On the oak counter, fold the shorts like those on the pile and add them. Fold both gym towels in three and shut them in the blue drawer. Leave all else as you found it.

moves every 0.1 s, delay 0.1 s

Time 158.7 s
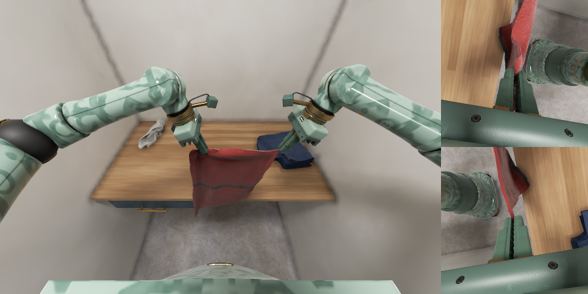C545 R552587335466594500500500600002e621551285 L490587335534594500500500400005e407549303 E500546

hold
hold
hold
hold
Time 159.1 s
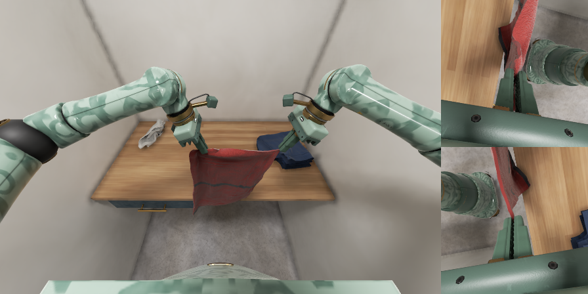C545 R552587335466594500500500600002e621551286 L490587335534594500501500400005e407549304 E500546

hold
hold
hold
hold
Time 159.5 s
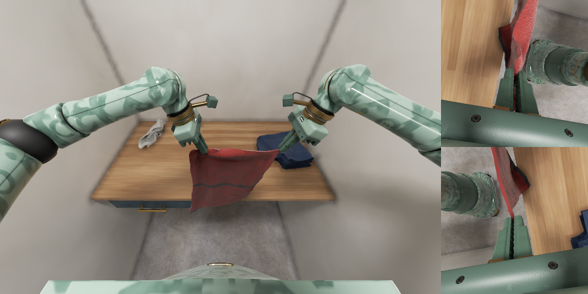C545 R552587335466594500500500600002e621551286 L490587335534594500501500400005e407549304 E500546

R500500498 L500500498
R499502491 L499503491
R499505482 L498507482
R499509477 L498512476
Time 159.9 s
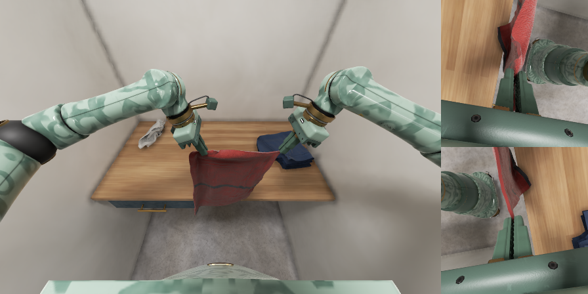C545 R552588332466594500500500600002e623552284 L489588332534594501501500400005e405550303 E500546

R499513476 L498515475
R498517479 L498521479
R498521484 L499525484
R499526489 L499530488
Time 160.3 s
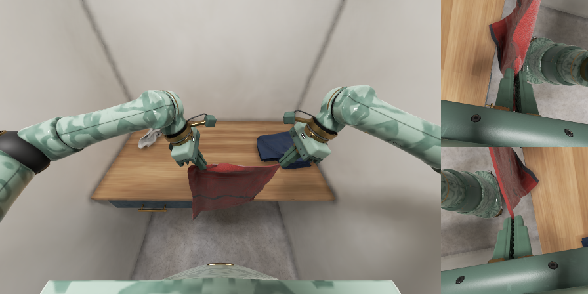C545 R551595323466594500500500600002e626555279 L489597323534594501500500400005e402555300 E500546

R499529492 L499532491
R499530494 L499532493
R499530496 L499531495500500499500
R500527498500500500500 L500528497
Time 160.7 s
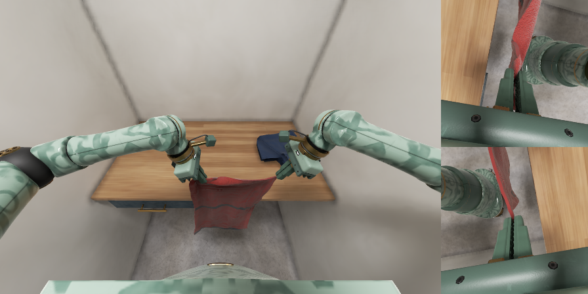C545 R551608321466594500500500600002e626560276 L489610320534594500500500400005e401564297 E500546

R500523498 L500523499
R501514499 L500514499
hold
hold
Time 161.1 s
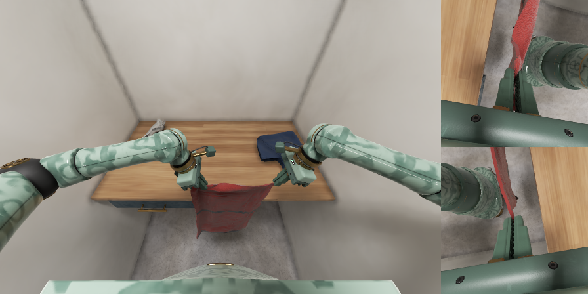C545 R551614320466594500500500600002e626563275 L489617320535594500501500400005e401568295 E500546

hold
hold
hold
hold
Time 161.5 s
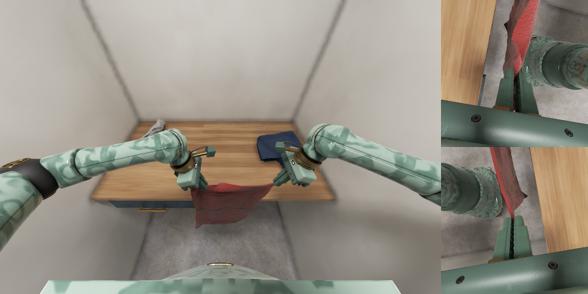C545 R551614320466594500500500600002e626563275 L489617320535594500501500400005e401568295 E500546

hold
hold
hold
hold
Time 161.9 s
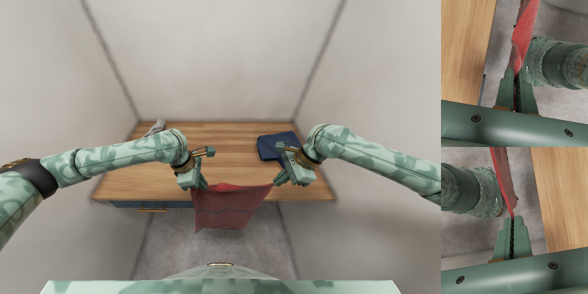C545 R551614320466594500500500600002e626563275 L489617320535594500501500400005e401568295 E500546

hold
hold
hold
hold
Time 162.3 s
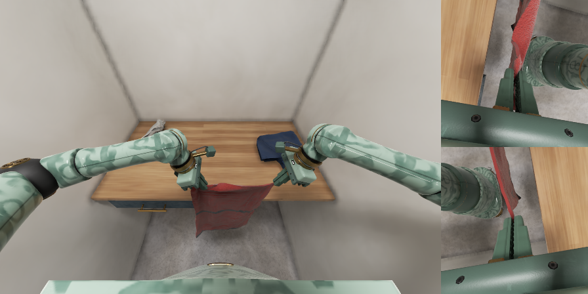C545 R551614320466594500500500600002e626563275 L489617320535594500501500400005e401568295 E500546

hold
hold
hold
hold
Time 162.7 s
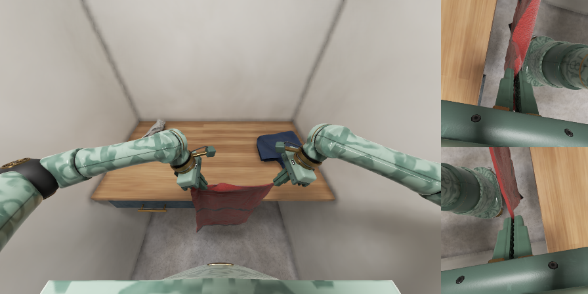C545 R551614320466594500500500600002e626563275 L489617320535594500501500400005e401568295 E500546

hold
hold
hold
hold
